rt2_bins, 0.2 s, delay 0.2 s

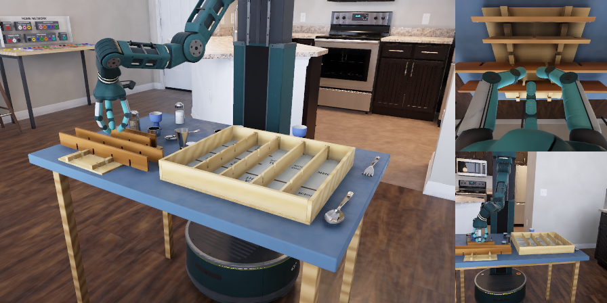R 513 -157 83, 0 0 -100, 43 90 0, 23, tips 0 -19 153, 17 10 153, -17 10 152. Base. Camera 1150 767 415, -75 -56 -36, -60 80 1

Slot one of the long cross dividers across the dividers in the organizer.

0 128 127 118 128 128 128 239 128 127 128 129 129 128 127 129 128 128 128 128
